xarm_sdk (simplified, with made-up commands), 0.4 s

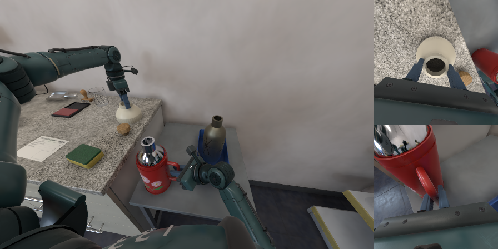R 365 159 100, 18 80 -57, 98 -22 0, 13. L 534 476 264, 0 1 -100, -58 -81 -1, 58. Base. Head 18 38. Camera 111 27 555, 75 24 -62, 31 -95 0
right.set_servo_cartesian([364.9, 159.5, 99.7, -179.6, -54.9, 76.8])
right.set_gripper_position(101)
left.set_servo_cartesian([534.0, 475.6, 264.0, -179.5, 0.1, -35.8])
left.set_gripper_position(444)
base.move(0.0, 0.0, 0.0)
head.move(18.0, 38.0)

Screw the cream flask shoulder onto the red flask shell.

right.set_servo_cartesian([365.0, 159.7, 99.5, -179.0, -54.8, 76.3])
right.set_gripper_position(2)
left.set_servo_cartesian([529.4, 470.2, 297.3, -179.5, 0.1, -38.2])
left.set_gripper_position(337)
base.move(-0.1, -0.1, 0.0)
